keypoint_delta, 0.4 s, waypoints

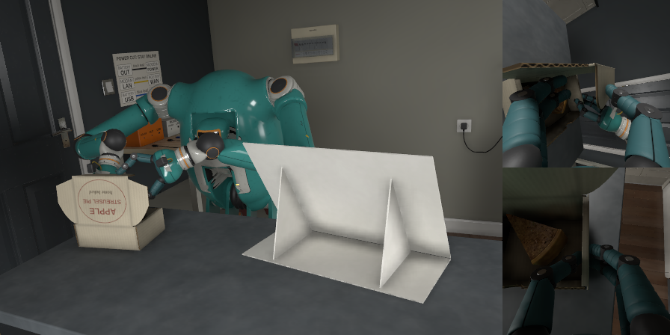R -474 418 1178, -15 79 -60, -97 0 25, 3, tips 0 -11 145, 12 10 147, -12 9 146. L -346 307 1084, -94 32 -12, -34 -86 38, 53, tips 0 37 145, 12 -36 147, -12 -31 147. Base. Camera 471, -2 26 97, 100 9 0

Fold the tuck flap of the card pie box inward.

R500499500504500499495500501t500498500i500502500m500502500 L498516501512526479488468511t500482496i500517497m500514497 B500500500
